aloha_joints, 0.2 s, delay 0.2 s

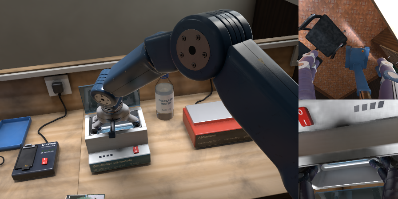R joints 129 12 76 -37 -36 -24, 698 -383 73, 30 -29 -91, 75 66 4, 104, tips 0 -63 145, 12 61 146, -12 56 147. L joints 161 0 85 0 -75 90, 547 225 290, 0 0 -100, 0 -100 0, 126, tips 0 75 145, 12 -74 147, -12 -74 147. Torso joints 778. Camera 202 72 623, 51 -65 -56, -81 -59 -6
[2.808, 0.000, 1.489, 0.000, -1.303, 1.571, 1.00, 0.000, 0.075, 0.145, 0.012, -0.074, 0.147, -0.012, -0.074, 0.147, 2.253, 0.211, 1.327, -0.653, -0.622, -0.416, 0.82, 0.000, -0.063, 0.145, 0.012, 0.061, 0.146, -0.012, 0.056, 0.147, 0.778]

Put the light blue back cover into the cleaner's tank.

[2.808, 0.000, 1.489, 0.000, -1.303, 1.571, 1.00, 0.000, 0.075, 0.145, 0.012, -0.074, 0.147, -0.012, -0.074, 0.147, 2.251, 0.211, 1.324, -0.652, -0.622, -0.416, 0.89, 0.000, -0.066, 0.146, 0.012, 0.064, 0.147, -0.012, 0.064, 0.147, 0.778]
